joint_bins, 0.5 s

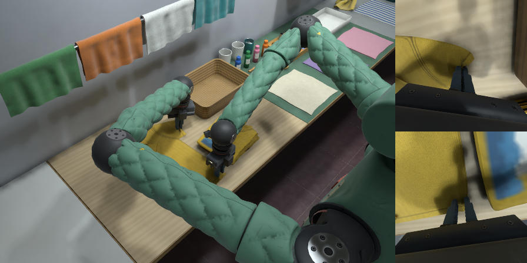R joints 98 29 -115 126 -98 69 -85, 545 -7 14, 0 1 -100, 4 -100 -1, 16. L joints 92 16 -107 85 89 -76 42, 830 -65 14, 4 7 -100, -47 -88 -9, 4. Torso joints 612. Base. Camera 63 620 1027, 48 -51 -71, -71 -70 2

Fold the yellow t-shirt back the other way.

128 127 129 127 128 128 129 24 128 128 128 128 128 128 128 0 128 128 128 128
